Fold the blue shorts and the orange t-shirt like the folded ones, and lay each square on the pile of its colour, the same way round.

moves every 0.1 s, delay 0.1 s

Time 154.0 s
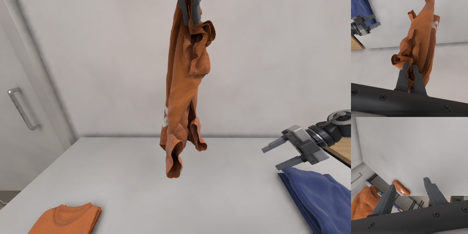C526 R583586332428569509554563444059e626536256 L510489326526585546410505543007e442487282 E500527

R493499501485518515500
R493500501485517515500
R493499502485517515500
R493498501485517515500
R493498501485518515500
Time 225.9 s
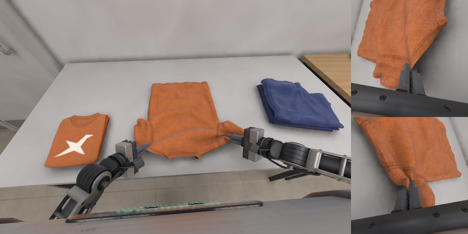C554 R556626309444561556497431572003e628549237 L473626299541564564503570428003e423590196 E496555

R500501493498499501500 L501502494497501499500
R500501496498500500504 L500501496498501499504
R500500498498500500500 L500501498499501499500
R500499499499500500506e500499500 L500500499500500499505
Re500500498 L500499500500500500500
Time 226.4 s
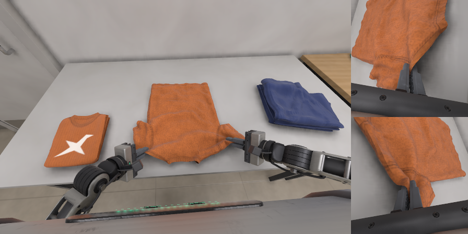C554 R556626306442562553497433574008e628547237 L473627296544566561503567426008e421590196 E496555

R500499500500500500505 L499499500500500500506
R501499501
R501499500 L498499500
R503499500 L498499500
R504499501 L497499501
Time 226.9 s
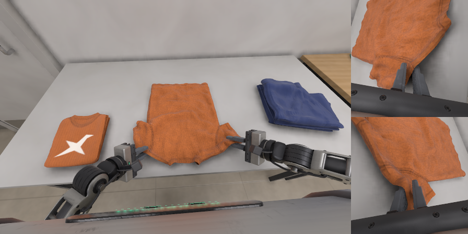C554 R556626306442562553497433574013e629547237 L472627296544566561503567426014e420589196 E496555

R506500502 L494499502
R507500503500500500503 L492499503
R509499504 L490500503
R512499505 L488500503
R515500506e503484512 L486500504
